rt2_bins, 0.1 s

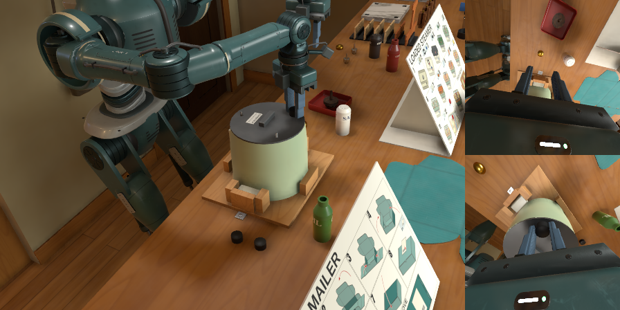R 496 18 189, 0 0 -100, 88 -48 0, 26. L 426 267 255, 0 1 -100, 100 -1 0, 38. Base. Camera 883 -836 761, -45 66 -60, 86 50 -10

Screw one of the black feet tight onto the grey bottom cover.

0 128 128 128 129 127 82 255 128 128 128 128 128 128 166 128 128 128
